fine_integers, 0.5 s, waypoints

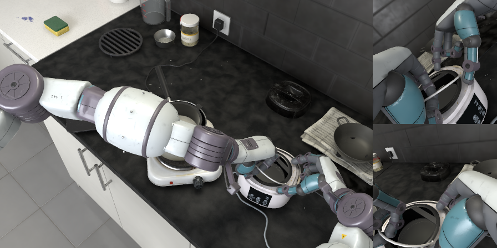R 943 -328 99, -13 68 -72, 98 20 1, 56, tips 23 6 154, 22 112 155, 8 54 91. L 896 -255 104, 22 -7 -97, -93 29 -23, 0, tips 24 -48 133, 28 -65 136, 9 -54 90. Camera 386 -456 930, 46 43 -78, 68 -73 0
94299,-32848,9946,-15583,-19212,-6438,5646,2323,626,15369,2195,11182,15450,833,5441,9138,89569,-25533,10365,-17717,24168,-2811,0,2426,-4823,13303,2824,-6491,13567,858,-5368,8955

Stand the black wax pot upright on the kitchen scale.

94298,-32827,9788,-15582,-19228,-6451,5661,2171,537,15359,2185,11139,15453,836,5443,9086,93782,-26743,13168,-16578,22563,-5636,40,2498,-5017,13241,2807,-6358,13482,858,-5396,8620
